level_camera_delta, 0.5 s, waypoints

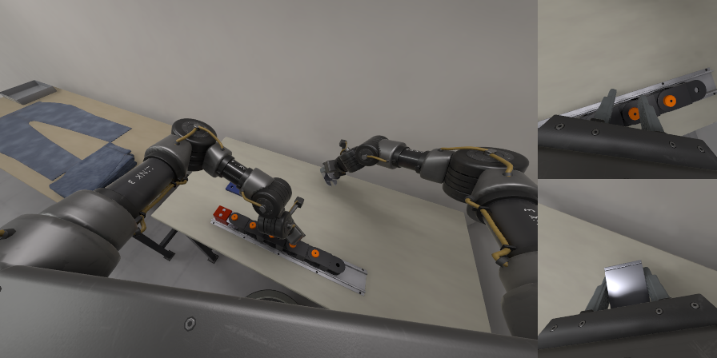R 279 632 551, -10 85 52, 98 0 19, 52. L 95 627 259, 38 88 28, 59 0 -81, 39. Base. Camera 745, 0 79 62, 100 0 0

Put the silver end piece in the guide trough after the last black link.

R526494375500570501488 L355501640500466500500 B500500500
